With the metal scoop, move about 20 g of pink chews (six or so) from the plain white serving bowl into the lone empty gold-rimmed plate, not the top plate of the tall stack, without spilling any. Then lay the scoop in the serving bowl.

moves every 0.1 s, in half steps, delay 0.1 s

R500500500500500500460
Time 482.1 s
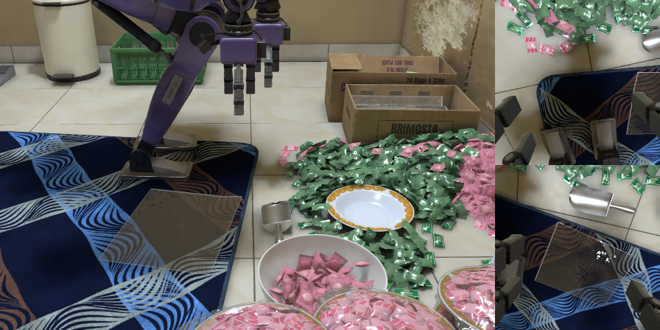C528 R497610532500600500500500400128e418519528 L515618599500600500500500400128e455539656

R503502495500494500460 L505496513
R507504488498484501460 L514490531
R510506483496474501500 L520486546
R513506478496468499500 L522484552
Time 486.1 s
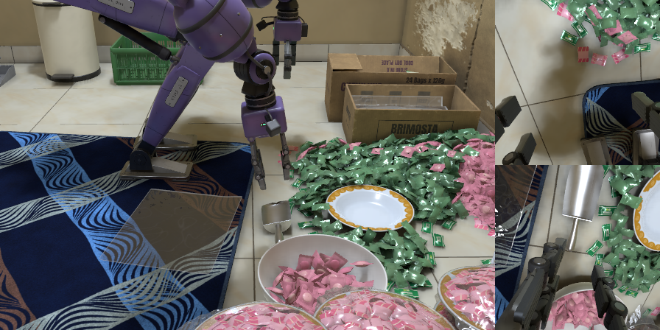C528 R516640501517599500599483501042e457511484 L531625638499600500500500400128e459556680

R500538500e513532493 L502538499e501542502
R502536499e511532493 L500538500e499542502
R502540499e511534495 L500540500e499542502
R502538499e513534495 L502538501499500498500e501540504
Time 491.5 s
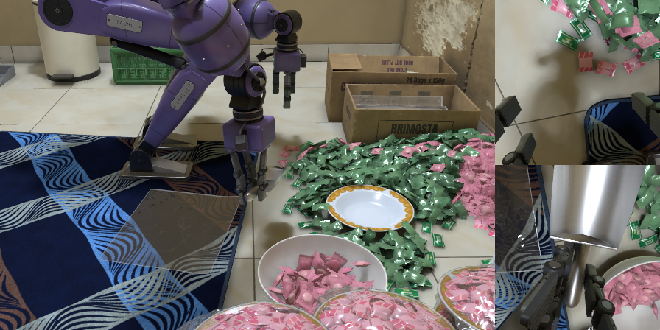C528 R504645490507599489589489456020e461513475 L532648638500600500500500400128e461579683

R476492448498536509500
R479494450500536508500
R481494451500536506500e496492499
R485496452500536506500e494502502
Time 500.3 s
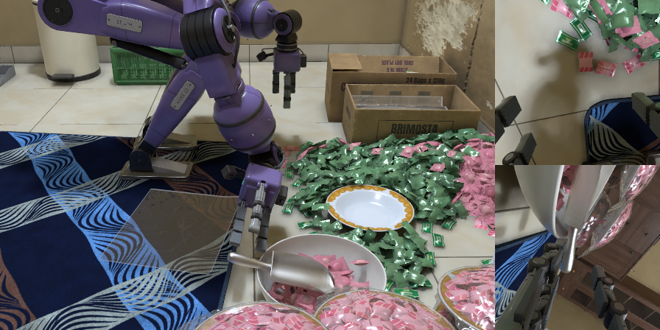C528 R503654463486520403524406477041e481564508 L532648638500600500500500400128e461579683

hold
hold
hold
hold
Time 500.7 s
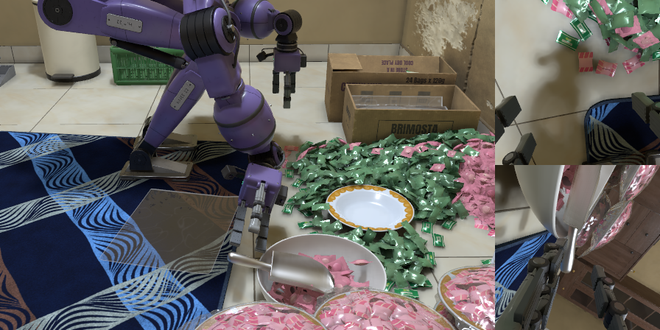C528 R503654463486520403524406477041e481564508 L532648638500600500500500400128e461579683

hold
hold
hold
hold
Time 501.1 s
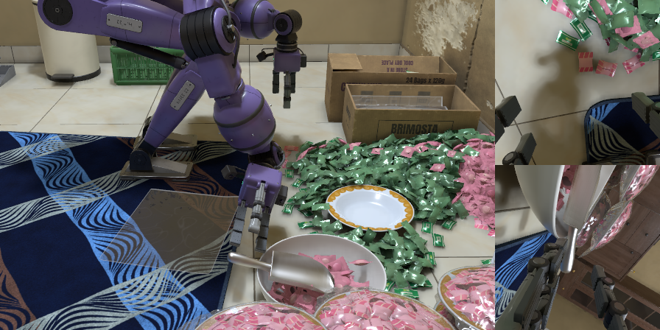C528 R503654463486520403524406477041e481564508 L532648638500600500500500400128e461579683

hold
hold
hold
hold
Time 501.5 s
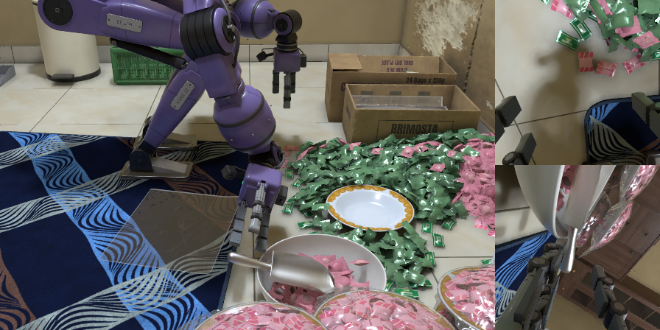C528 R503654463486520403524406477041e481564508 L532648638500600500500500400128e461579683

hold
hold
hold
hold
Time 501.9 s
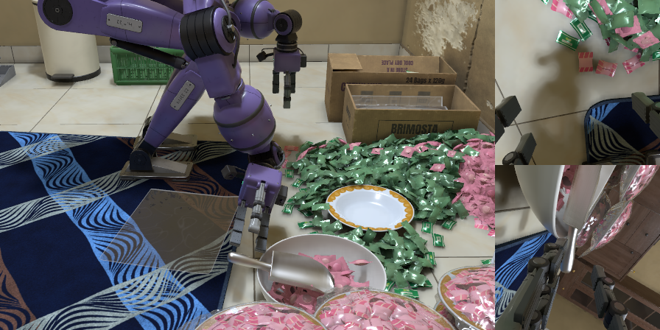C528 R503654463486520403524406477041e481564508 L532648638500600500500500400128e461579683

hold
hold
hold
hold
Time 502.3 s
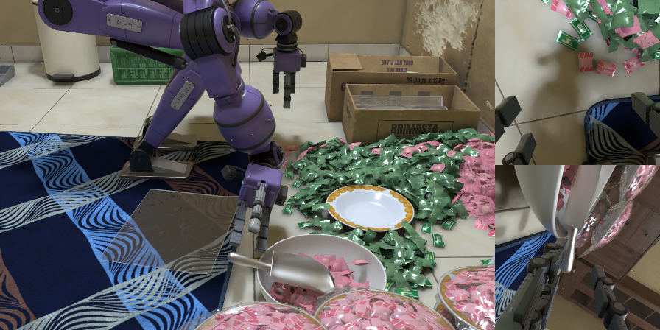C528 R503654463486520403524406477041e481564508 L532648638500600500500500400128e461579683

hold
hold
hold
hold
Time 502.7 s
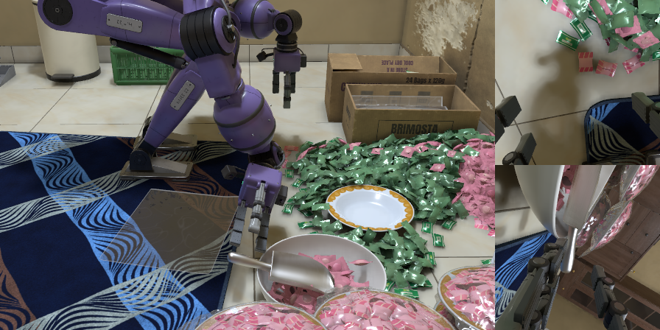C528 R503654463486520403524406477041e481564508 L532648638500600500500500400128e461579683

hold
hold
hold
hold
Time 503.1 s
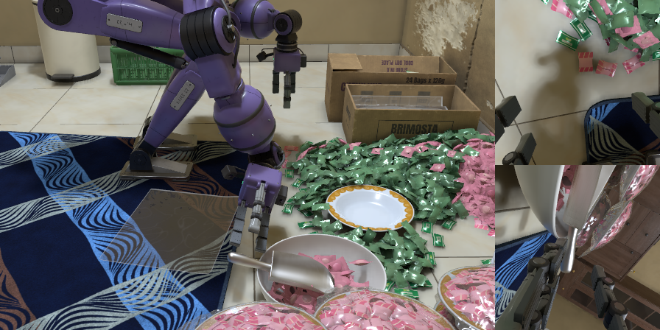C528 R503654463486520403524406477041e481564508 L532648638500600500500500400128e461579683

hold
hold
hold
hold
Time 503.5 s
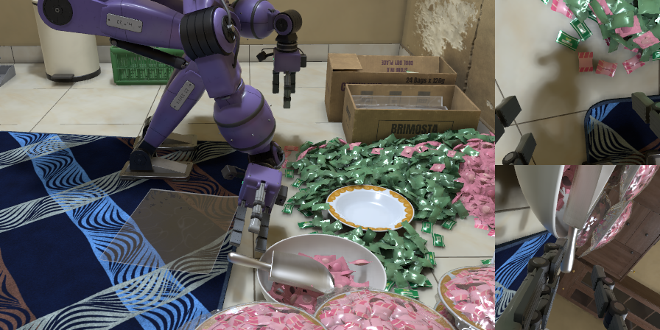C528 R503654463486520403524406477041e481564508 L532648638500600500500500400128e461579683

hold
hold
hold
hold
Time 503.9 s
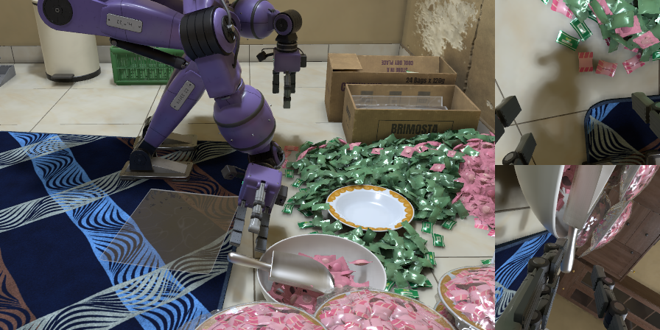C528 R503654463486520403524406477041e481564508 L532648638500600500500500400128e461579683

hold
hold
hold
hold
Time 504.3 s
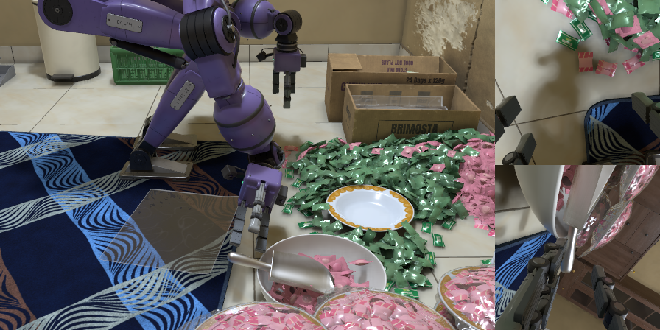C528 R503654463486520403524406477041e481564508 L532648638500600500500500400128e461579683

hold
hold
hold
hold
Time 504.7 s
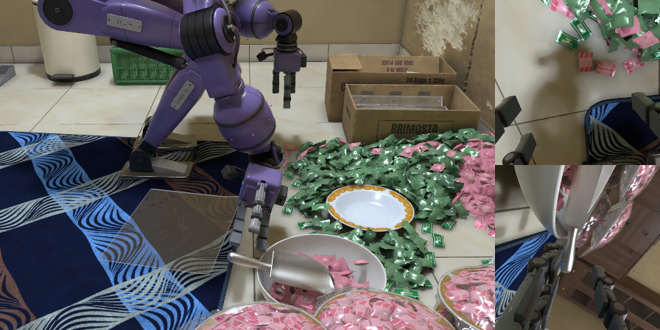C528 R503654463486520403524406477041e481564508 L532648638500600500500500400128e461579683

hold
hold
hold
hold
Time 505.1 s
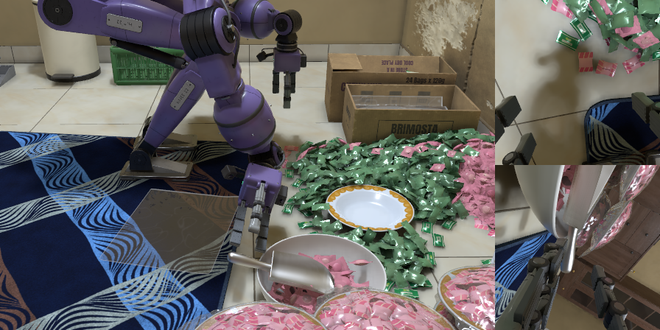C528 R503654463486520403524406477041e481564508 L532648638500600500500500400128e461579683

hold
hold
hold
R482510494493498496496
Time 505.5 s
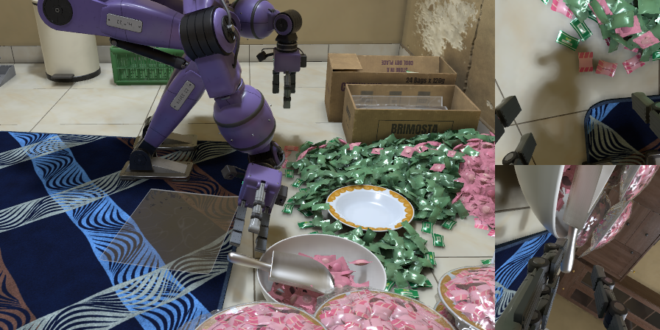C528 R503654463486520403524406477041e481564508 L532648638500600500500500400128e461579683

R465520486487498491500
R461524479487498489500
R472520470489498490500
R483514467
